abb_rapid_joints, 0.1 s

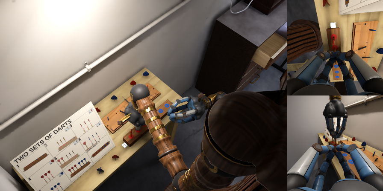R joints -53 -23 36 73 127 -62 5, 442 -77 110, 42 91 -2, 64 -31 -71, 15, tips 0 -17 179, 17 0 179, 0 17 179, -17 0 179. L joints -12 1 -7 99 0 -100 -120, 521 86 113, 1 0 -100, 76 65 0, 0, tips 0 9 178, 8 -2 178, -3 -10 179, -10 3 179. Torso joints 712. Base. Camera 46 575 1431, 37 -40 -84, -70 -71 3
T_ROB_R: MoveAbsJ [-52.9,-23.4,35.9,73.1,127.2,-62.0,4.9], vmax, fine, tool0;
T_ROB_R: g_MoveTo 14.9;
T_ROB_R: Set_thumb [0.0,-17.4,179.0];
T_ROB_R: Set_index [17.3,0.4,179.2];
T_ROB_R: Set_middle [-0.3,17.1,179.1];
T_ROB_R: Set_ring [-17.1,0.1,178.9];
T_ROB_L: MoveAbsJ [-12.0,1.0,-7.5,99.3,0.2,-99.8,-119.8], vmax, fine, tool0;
T_ROB_L: g_MoveTo 0.0;
T_ROB_L: Set_thumb [0.0,9.0,178.1];
T_ROB_L: Set_index [8.1,-2.1,178.5];
T_ROB_L: Set_middle [-3.1,-10.0,178.6];
T_ROB_L: Set_ring [-10.5,2.7,179.1];
Set_torso [711.7];
Set_base [0.0,0.0,0.0];

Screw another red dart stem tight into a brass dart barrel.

T_ROB_R: MoveAbsJ [-52.9,-23.5,36.0,73.2,127.1,-61.9,5.0], vmax, fine, tool0;
T_ROB_R: g_MoveTo 15.3;
T_ROB_R: Set_index [17.6,0.4,179.3];
T_ROB_R: Set_middle [-0.3,17.2,179.2];
T_ROB_R: Set_ring [-17.4,0.1,179.1];
T_ROB_L: MoveAbsJ [-12.0,0.9,-7.5,98.7,0.2,-99.3,-119.8], vmax, fine, tool0;
T_ROB_L: Set_thumb [0.0,2.0,174.2];
T_ROB_L: Set_index [-1.8,2.1,172.5];
T_ROB_L: Set_middle [1.0,1.0,172.6];
T_ROB_L: Set_ring [1.5,-1.3,172.1];
